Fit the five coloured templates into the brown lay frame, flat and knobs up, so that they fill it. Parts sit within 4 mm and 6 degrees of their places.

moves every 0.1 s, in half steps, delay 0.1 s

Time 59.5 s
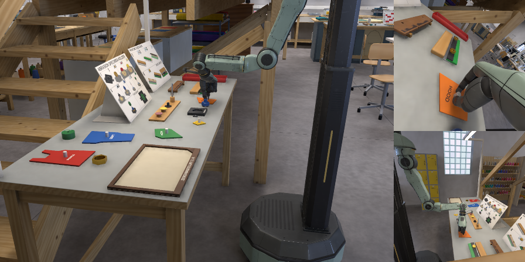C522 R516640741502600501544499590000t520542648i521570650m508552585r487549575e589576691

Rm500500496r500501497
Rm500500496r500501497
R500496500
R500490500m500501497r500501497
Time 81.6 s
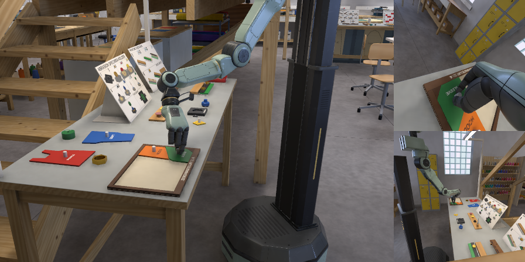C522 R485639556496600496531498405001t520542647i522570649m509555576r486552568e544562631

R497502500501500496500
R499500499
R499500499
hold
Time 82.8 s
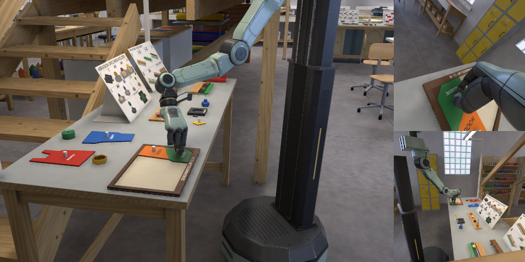C522 R485639556498600497532498405003t520540648i522571649m509555576r486552568e541559630

R500498500t500495500i499506500m500500501r500500501
R500496500t499490500i498510500m500501504r500498505
R499496501t499488501i498512501m500498508r500499506
R500492500i499509501m499498509r500499506
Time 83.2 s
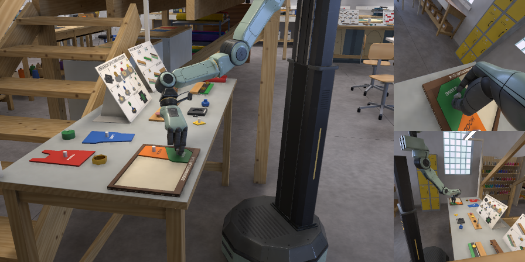C522 R485639556498600497531498405014t520533648i520579649m509555579r487551571e541560630

R500474500r500499506
R501454501t500498500i500502500r500498505
R500434500m500500503r500498504
R500426500
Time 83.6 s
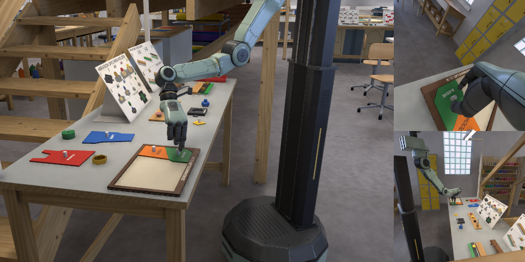C522 R485631556498600497531498405023t520527649i520586650m508553586r487549578e543561631

R500432500m500500503
R500446500
R499466499
R499484499
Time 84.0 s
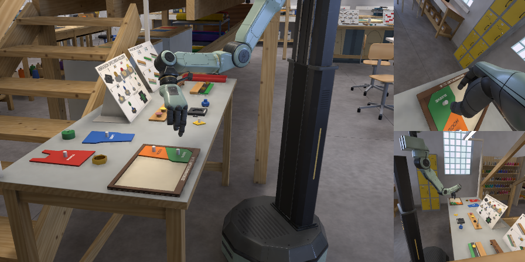C522 R485618556498600497531498405023t520527648i520586650m508552589r487548579e544562632

R500494500
hold
hold
hold
B500500504
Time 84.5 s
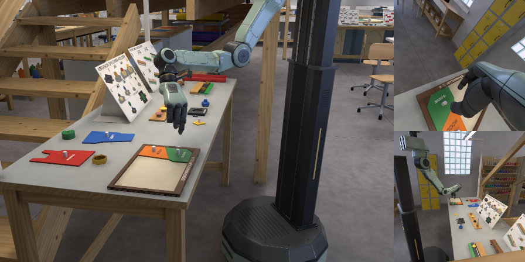C522 R485616556498600497531498405024t520527648i520586650m508552589r487548579e544562632

B500500512
B500500521
R501500499 B500500528
R503500497 B500500536
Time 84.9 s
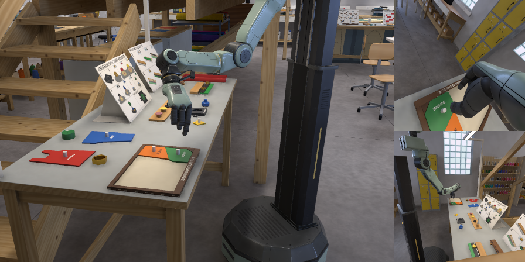C522 R490616551498600497535497407024t520527648i520586650m508552589r487548579e545562630

B500500543
B500500549
B500500553
R501500499 B500500558
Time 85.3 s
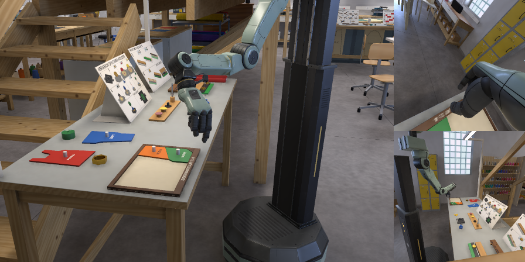C522 R508616535499600497548497412024t520527648i520586650m508552589r487548579e551562621

B500500561
B500500564
B500500566
B500500566
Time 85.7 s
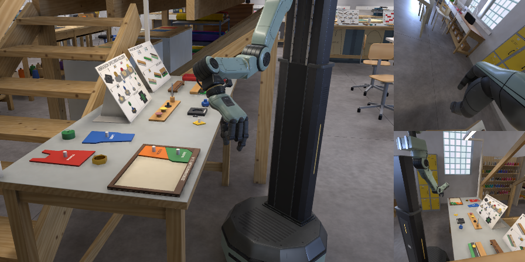C522 R536616517500600496564498423024t520527648i520586650m508552589r487548579e561562610

B500500564
B500500563
B500500560
B500500556
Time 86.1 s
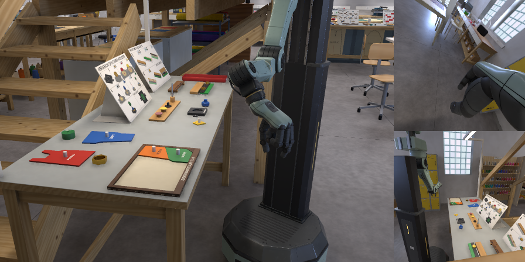C522 R564616506500600496576498435024t520527648i520586650m508552589r487548579e574562601

B500500552
B500500546
R499500501 B500500539
B500500532
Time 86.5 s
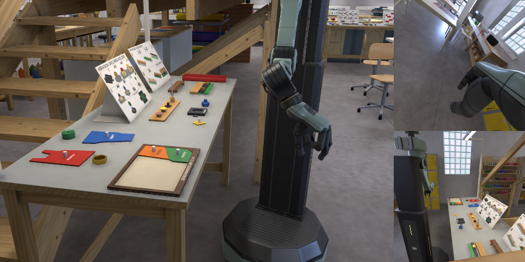C522 R591616500501600497586498449024t520527648i520586650m508552589r487548579e586562596

B500500524
B500500516
R496500501 B500500508
B502500503
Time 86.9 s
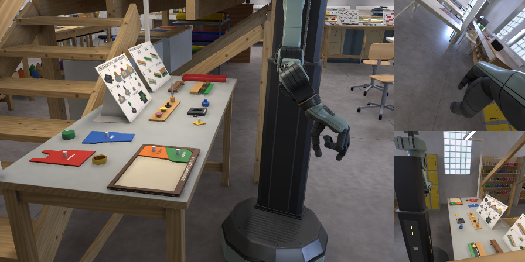C522 R604616499501600497589498455024t520527648i520586650m508552589r487548579e592562594

B508500500
B517500500
B525500500
B533500500
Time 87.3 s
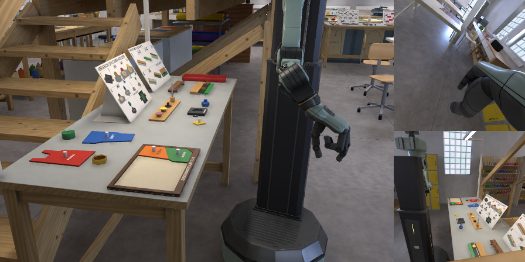C522 R603616495501600496590498456024t520527648i520586650m508552589r487548579e591562591

B540500500
B545500501
B550500501
B555500501
